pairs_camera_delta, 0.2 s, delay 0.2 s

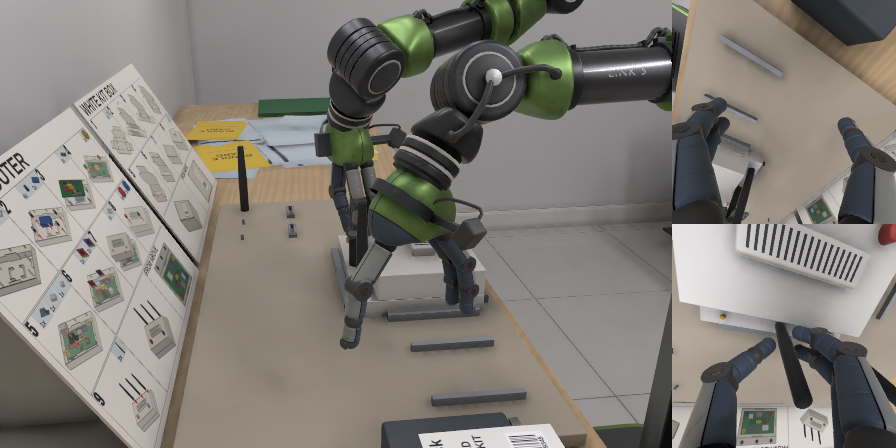R 25 0 882, 8 96 25, 41 20 -89, 18, tips 0 -18 145, 12 17 147, -12 16 146. L 74 92 639, 1 93 38, -85 21 -48, 122, tips 0 70 145, 12 -69 146, -12 -69 146. Base. Camera 435, -1 -93 -38

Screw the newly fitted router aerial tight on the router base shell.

R: position x=-1 y=+0 z=-2 rotation rx=-1.0 ry=-56.9 rz=-23.1 grip=-1 thumb thumb_x=+0 thumb_y=+0 thumb_z=+0 index index_x=+0 index_y=+0 index_z=+0 middle middle_x=+0 middle_y=+0 middle_z=+0 | L: position x=+0 y=+0 z=+0 grip=-1 thumb thumb_x=+0 thumb_y=+0 thumb_z=+0 index index_x=+0 index_y=+0 index_z=+1 middle middle_x=+0 middle_y=+0 middle_z=+0 | base forward=+0 left=+0 turn_left=+0.0
